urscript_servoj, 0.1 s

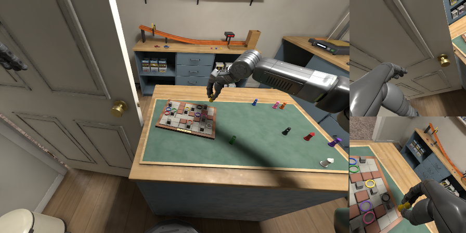R joints 105 51 -97 89 79 -58 29, 607 -265 960, 0 0 -100, 98 22 0, 6, tips 15 35 124, 24 57 125, 6 56 125, -10 43 56, -22 42 51. L joints 120 65 -66 107 -92 103 -140, 428 323 1190, 0 0 -100, -100 0 0, 96, tips 15 12 123, 21 -106 124, 4 -106 125, -13 -107 122, -28 -104 102. Torso joints 238. Base. Camera 123 -11 1329, 70 -10 -70, -13 -99 1
servoj([1.8305, 0.8984, -1.6906, 1.5447, 1.3769, -1.0062, 0.5076]) # right
rq_move(239) # right
set_thumb([0.015, 0.035, 0.124]) # right
set_index([0.024, 0.057, 0.125]) # right
set_middle([0.006, 0.056, 0.125]) # right
set_ring([-0.010, 0.043, 0.056]) # right
set_little([-0.022, 0.042, 0.051]) # right
servoj([2.0903, 1.1363, -1.1535, 1.8594, -1.5983, 1.8052, -2.4401]) # left
rq_move(0) # left
set_thumb([0.015, 0.012, 0.123]) # left
set_index([0.021, -0.106, 0.124]) # left
set_middle([0.004, -0.106, 0.125]) # left
set_ring([-0.013, -0.107, 0.122]) # left
set_little([-0.028, -0.104, 0.102]) # left
set_torso([0.238])
set_base([0.000, 0.000, 0.0000])

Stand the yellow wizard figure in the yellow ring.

servoj([1.8064, 0.7971, -1.6802, 1.5305, 1.3923, -0.9802, 0.4878]) # right
rq_move(255) # right
set_thumb([0.016, 0.043, 0.122]) # right
set_index([0.022, 0.052, 0.124]) # right
set_middle([0.006, 0.053, 0.124]) # right
set_ring([-0.011, 0.043, 0.055]) # right
set_little([-0.022, 0.041, 0.051]) # right
servoj([2.0844, 1.1420, -1.1596, 1.8666, -1.5991, 1.7957, -2.4381]) # left
set_torso([0.241])
set_base([0.000, 0.000, 0.0002])
